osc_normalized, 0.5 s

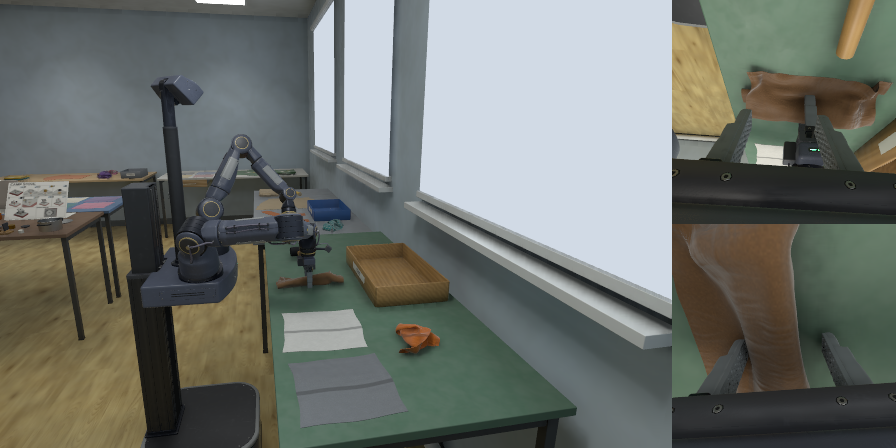R 473 -9 19, 0 0 -100, 3 -100 0, 71. L 414 156 151, 1 -52 -85, 100 3 0, 61. Base. Camera 312 -1622 688, 17 95 -25, 99 -17 0

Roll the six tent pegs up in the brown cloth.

[0.001, -0.006, -0.015, 0.000, 0.004, 0.000, -0.17, 0.000, 0.000, 0.000, 0.000, 0.000, 0.000, -0.10, 0.000, 0.000, 0.000]
